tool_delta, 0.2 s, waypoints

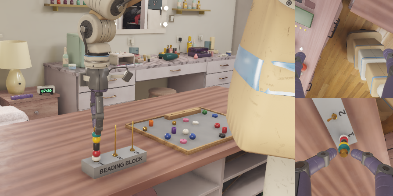R -113 287 823, 0 100 0, 27 0 -96, 22, tips 0 -20 145, 0 19 146. L -259 103 442, 0 100 0, 35 0 94, 126, tips 0 75 146, 0 -74 147. Base. Camera 410, 1 25 97, 100 -4 0

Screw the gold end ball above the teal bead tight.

R500500500500500446501t500500500i500499500 L500500500500500500500 B500500500
